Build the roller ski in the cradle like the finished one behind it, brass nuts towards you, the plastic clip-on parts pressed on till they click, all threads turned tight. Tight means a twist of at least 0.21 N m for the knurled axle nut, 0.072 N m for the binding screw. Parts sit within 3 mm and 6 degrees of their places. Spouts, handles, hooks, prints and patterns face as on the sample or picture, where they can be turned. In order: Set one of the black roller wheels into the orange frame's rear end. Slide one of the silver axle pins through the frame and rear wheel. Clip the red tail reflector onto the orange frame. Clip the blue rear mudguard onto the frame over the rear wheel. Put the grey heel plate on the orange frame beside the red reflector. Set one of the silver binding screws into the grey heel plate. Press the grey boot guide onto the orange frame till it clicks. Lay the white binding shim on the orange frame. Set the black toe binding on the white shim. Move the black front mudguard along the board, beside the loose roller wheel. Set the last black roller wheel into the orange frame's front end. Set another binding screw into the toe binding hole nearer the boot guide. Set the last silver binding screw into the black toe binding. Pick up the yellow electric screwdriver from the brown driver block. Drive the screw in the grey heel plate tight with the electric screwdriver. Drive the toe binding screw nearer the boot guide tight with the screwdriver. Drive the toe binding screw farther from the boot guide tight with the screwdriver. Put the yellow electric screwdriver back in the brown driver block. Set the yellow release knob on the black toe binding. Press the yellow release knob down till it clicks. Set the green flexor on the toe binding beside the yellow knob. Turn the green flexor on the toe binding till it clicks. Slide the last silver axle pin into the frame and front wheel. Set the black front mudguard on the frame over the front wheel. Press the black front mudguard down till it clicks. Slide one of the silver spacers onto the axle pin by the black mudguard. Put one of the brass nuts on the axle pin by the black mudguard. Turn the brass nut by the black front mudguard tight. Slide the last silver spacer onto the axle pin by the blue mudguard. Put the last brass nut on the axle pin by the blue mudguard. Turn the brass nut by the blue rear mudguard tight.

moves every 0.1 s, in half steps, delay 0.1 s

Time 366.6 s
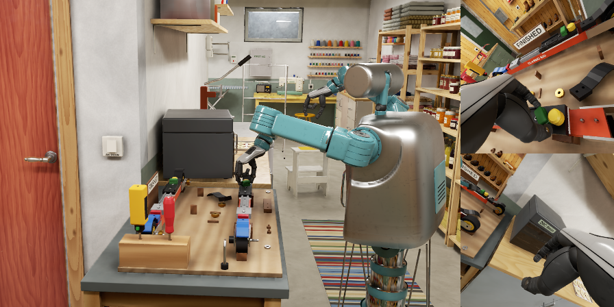C512 R592568784483598506407482531021t515522625i515572626m506544574e685561788 L517623702500600500585500553021t515478624i515428626m506457574e531557645

Li500506500
Lt500496500i500506500
Li500505499
Lt501489498i501512497m500500497
Lt502482495i503519494
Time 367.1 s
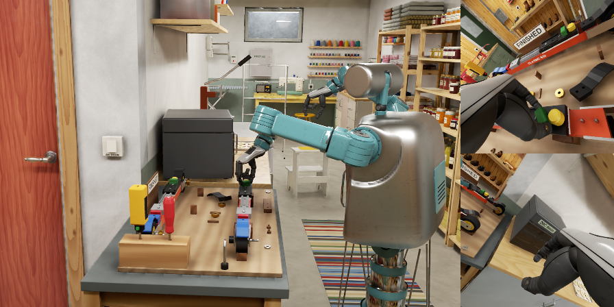C512 R592568784483598506407482531021t515522625i515572626m506544574e685561788 L517623702500600500585500553017t515476625i515433626m506457574e531557645

Lt502479494i503520493m500500497
Lt502478494i504522493m500500497
Li503522493m500500497
Lm500500497
Lm500500497
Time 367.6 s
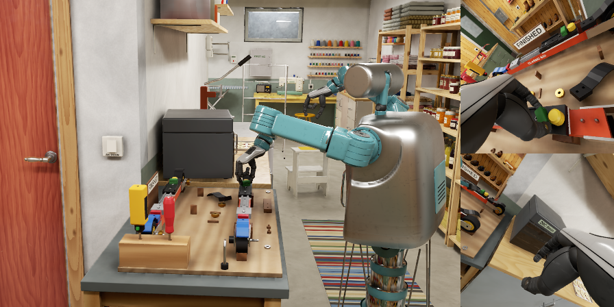C512 R592568784483598506407482531021t515522625i515572626m506544574e685561788 L517623702500600500585500553015t515475624i516434626m506456569e531557645

hold
Lm500500497
hold
Lm500500497
L500500500500502500500
L500500500500506500500
L500500500500516500500m500499498
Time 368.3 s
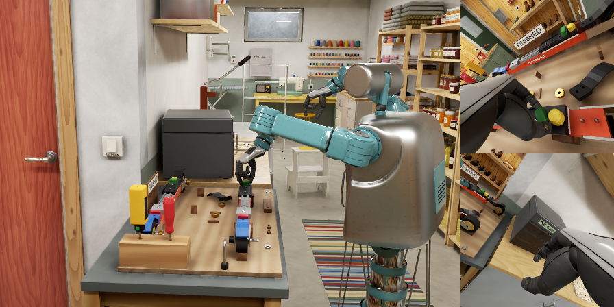C512 R592568784483598506407482531021t515522625i515572626m506544574e685561788 L517623702500600500585500552015t515475624i515434626m506456564e531557645

L500500500500524500500
L500500500500528500500
L500500500500528500500
L502500501500530500500e495488477
L502500501500530500500
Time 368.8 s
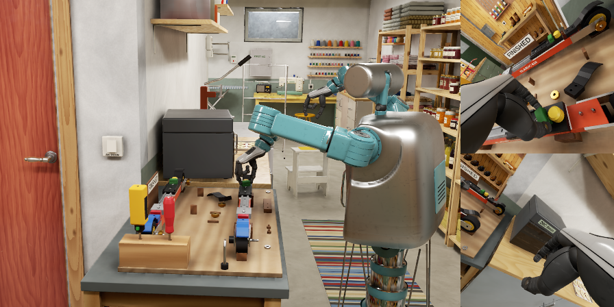C512 R592568784483598506407482531021t515522625i515572626m506544574e685561788 L517623702500600500594500534015t515475624i515434626m506455562e530556641

L500500500500530500500
L500502500501530498500
L500500500500530500500
L500500500500528500500
L500500500500520500500
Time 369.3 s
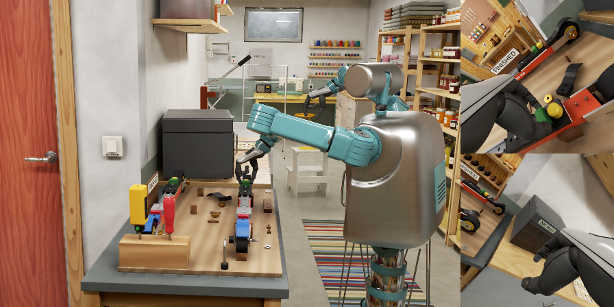C512 R592568784483598506407482531021t515522625i515572626m506544574e685561788 L517623702500600500600500507015t515475624i515434626m506455562e528554635

L500500500500514500500
hold
hold
L500502500
L500506500t503469488i505531487m500500501
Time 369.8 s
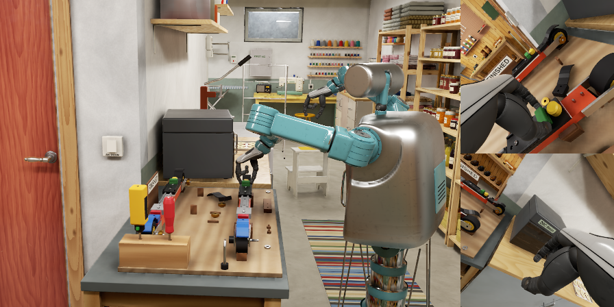C512 R592568784483598506407482531021t515522625i515572626m506544574e685561788 L517623702500600500600500495015t515475624i515434626m506455562e527554632

L500512500500502500500t504463484i506536482
L500518500t505462484i507538482
L501524498
L501528498
L501530498499500497500
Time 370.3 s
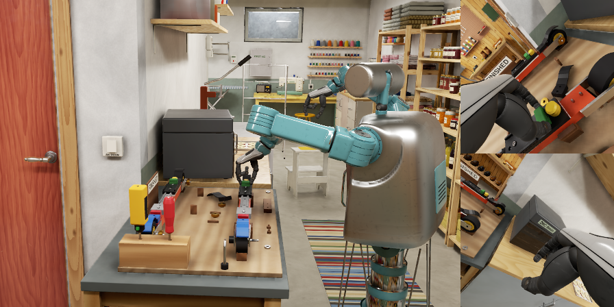C512 R593568784483598506407482531021t515522625i515572626m506544574e685560788 L517624702499600501600501495014t514474624i515434625m506455563e527555632

L501532498
hold
hold
L501524498
L501516498e501496503
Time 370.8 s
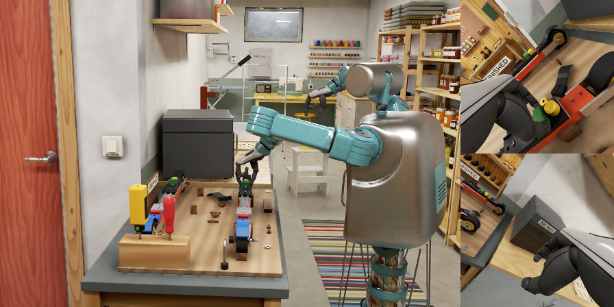C512 R593568784483598506407482531021t515522625i515572626m506544574e685561788 L517624702499600501600501494014t514474624i515434625m506455563e527556632

L501508498e501494498
L501498498
L501494498
L501492498
hold
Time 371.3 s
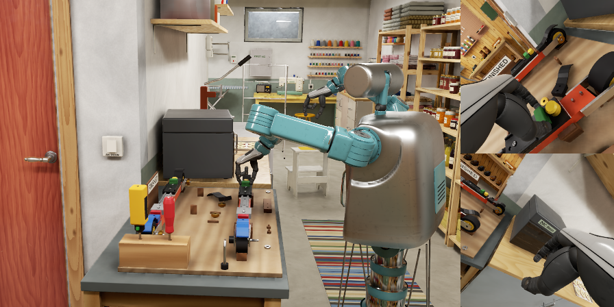C512 R592568784483598506407482531021t515522625i515572626m506544574e685561788 L517624702500600500600500494015t515475624i515435625m506455563e527554632

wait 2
L500496500
hold
L500494500
L500494500
L500494500
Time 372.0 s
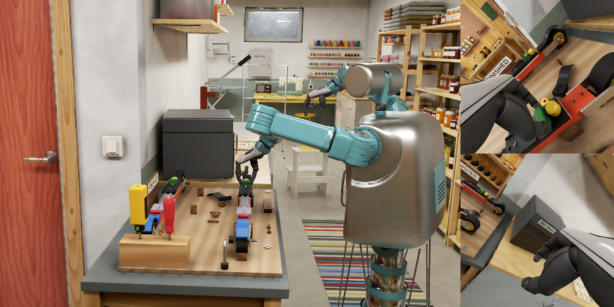C512 R592568784483598506407482531021t515522625i515572626m506544574e685561788 L517623702500600500600500494015t515475624i515435625m506455563e527554631

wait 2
Lt504461484m500500499
L502498501
L502500501
L502502501
L500504500
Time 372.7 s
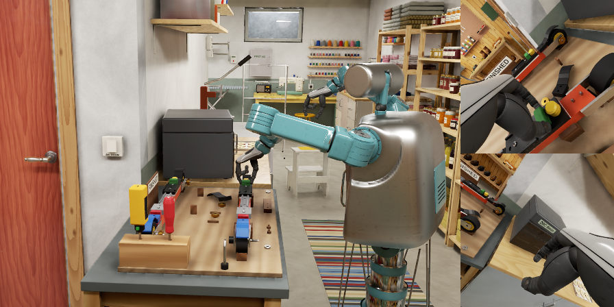C512 R592568784483598506407482531021t515522625i515572626m506544574e685561788 L517623702500600500600500494015t514475624i515435625m506455562e527554631

L500504500t503470489i505529488
L500502500t501489498i502510498
Lt500501500i499500500
Lt499501500i498499500
Lt499501500i499498500
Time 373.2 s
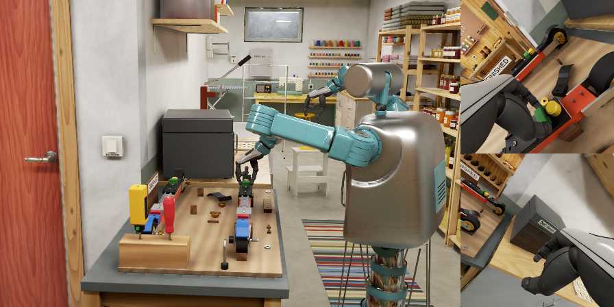C512 R592568784483598506407482531021t515522625i515572626m506544574e685561788 L517623702500600500600500495017t515477625i515433626m506455562e527554632

Lt500501500i500498500
Lt500505499i500495499m500500502
Lt500508499i500490499m500501506
Lt501506500i500493500m500501509
Lt501503500i500496500m500502508
Lt501500500m500500506
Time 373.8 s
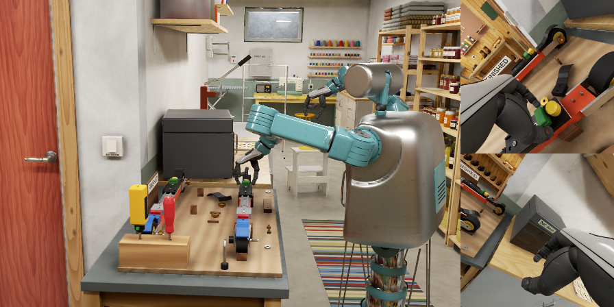C512 R592568784483598506407482531021t515522625i515572626m506544574e685561788 L517623702500600500600500495028t514483624i515424625m506456567e527554632

Lt500499500
Lm500499502
hold
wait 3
L500504500
hold
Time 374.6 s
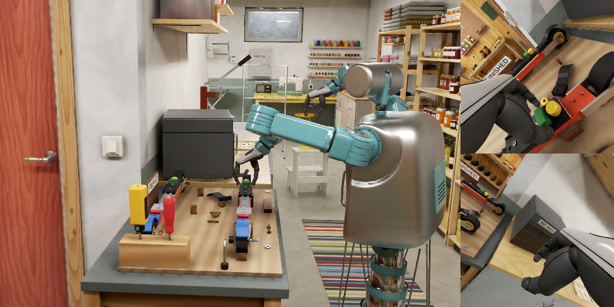C512 R592568784483598506407482531021t515522625i515572626m506544574e685561788 L517624702500600500600500495028t515483624i515424625m506456574e527554632

hold
hold
L500492500
L500478500
L501458498
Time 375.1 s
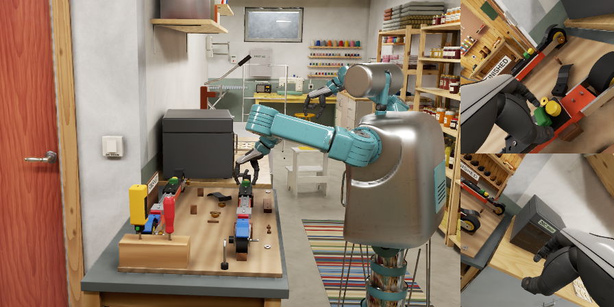C512 R592568784483598506407482531021t515522625i515572626m506544574e685561788 L517623702500600500600500495028t515483624i515424625m506456574e527554632

L500444494t500497500i500503500
L497442476504500499500t500495500i500505500e503466459
L493452451509500499500t501484497i502515497m500500498
L488474420515500499500t500497500i500503500m500500501
L487494399520500498500t500502500i500497500m500500501
